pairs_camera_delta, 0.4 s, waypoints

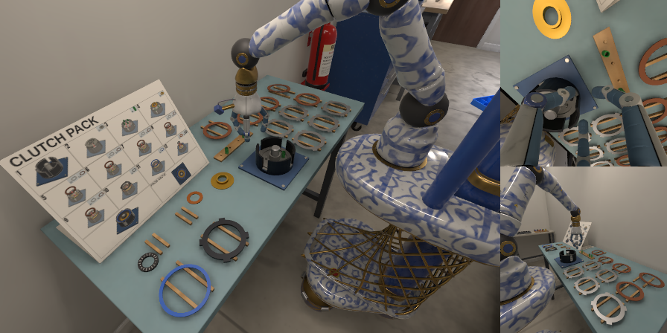R -8 -107 836, 1 72 69, 3 -69 72, 52, tips 0 -23 147, 20 11 146, -49 28 147. Base. Camera 604, 0 -72 -69

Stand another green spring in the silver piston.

position x=-65 y=+14 z=+36 rotation rx=-0.5 ry=-9.0 rz=-7.6 grip=-1 index index_x=+0 index_y=+0 index_z=+0 middle middle_x=+0 middle_y=+0 middle_z=+0
